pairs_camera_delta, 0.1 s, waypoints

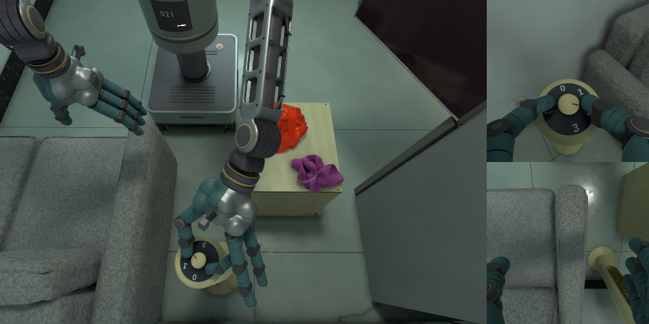R -448 -136 826, -1 39 92, 100 1 1, 202, tips 0 -119 232, 37 116 235, 0 116 235, -37 116 235. L -110 244 669, -41 85 35, -85 -49 21, 46, tips 0 38 232, 37 -160 211, 0 -36 235, -37 -165 206. Camera 1550, 1 -39 -92

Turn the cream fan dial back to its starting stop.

R: position x=+1 y=+0 z=+0 rotation rx=-0.1 ry=+0.0 rz=+0.0 | L: position x=+0 y=+1 z=+1 rotation rx=+0.1 ry=-0.3 rz=-0.4 grip=-10 thumb thumb_x=+0 thumb_y=-6 thumb_z=+0 index index_x=+0 index_y=-5 index_z=-4 middle middle_x=+0 middle_y=+5 middle_z=+0 ring ring_x=+0 ring_y=+0 ring_z=+0
